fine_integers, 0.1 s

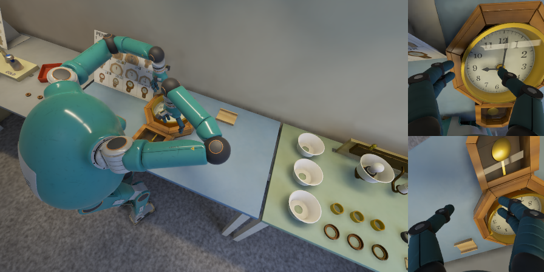R 352 -160 171, -1 2 -100, -6 100 2, 80, tips 0 -49 145, 12 48 146, -12 48 146. L 469 85 137, 3 0 -100, 27 -96 1, 80, tips 0 49 145, 12 -48 147, -12 -48 146. Base. Camera 32 -633 907, 43 37 -82, 72 -69 7
35226,-15965,17149,925,-31342,-269,8008,0,-4924,14537,1152,4773,14643,-1151,4815,14644,46894,8477,13692,31030,4313,458,7964,0,4918,14547,1151,-4750,14683,-1152,-4761,14640,0,0,0

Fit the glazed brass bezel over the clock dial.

35238,-21740,17949,-2082,-31254,-165,8010,0,-4919,14534,1151,4753,14643,-1151,4830,14656,43430,13043,14291,30950,4854,267,8030,0,4894,14562,1152,-4738,14682,-1152,-4798,14639,-8,-15,1
